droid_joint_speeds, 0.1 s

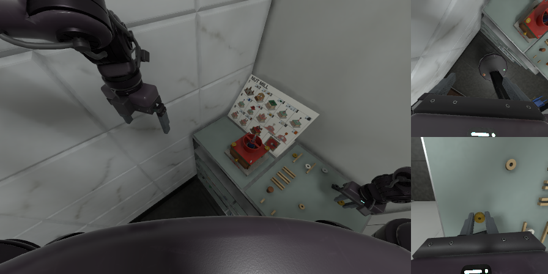R joints 67 103 -111 92 -47 3 -50, 223 -597 80, 0 0 -100, 77 63 0, 24. L joints 150 35 -124 120 -71 43 147, 393 148 441, 0 0 -100, -34 -94 0, 110. Torso joints 884. Base. Camera 125 -6 745, 58 -2 -82, -4 -100 0

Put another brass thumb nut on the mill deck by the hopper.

[-0.14, -0.12, 0.48, 0.66, -0.35, -0.39, -1.26, 1.00, 0.01, 0.00, 0.01, 0.01, 0.00, 0.00, 0.01, 0.00, 0.000, 0.000, 0.000, 0.00]
